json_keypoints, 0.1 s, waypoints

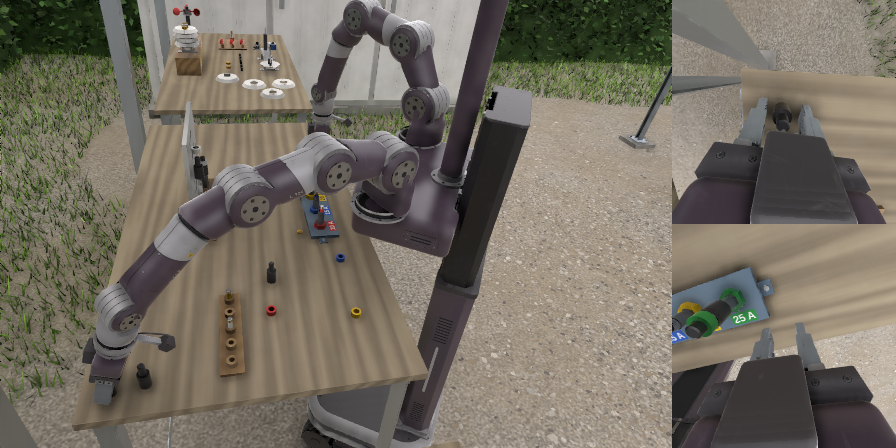R 398 -296 83, 0 1 -100, 47 -89 -1, 34. L 433 664 24, 27 13 -95, 45 -90 0, 47. Base. Camera -107 1007 815, 25 -77 -59, -93 -36 8
{"right": {"points": [398.5, -296.7, 203.3, 385.6, -272.3, 83.4, 410.5, -319.7, 83.1]}, "left": {"points": [400.4, 647.4, 138.8, 447.5, 633.7, 24.3, 417.8, 693.4, 24.3]}, "base": [0.0, 0.0, 0.000]}

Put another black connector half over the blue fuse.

{"right": {"points": [398.8, -296.3, 202.8, 386.3, -272.6, 82.9, 410.8, -320.2, 82.8]}, "left": {"points": [400.9, 647.8, 137.9, 439.1, 652.0, 23.4, 427.2, 675.8, 23.4]}, "base": [-0.1, 0.0, 0.000]}
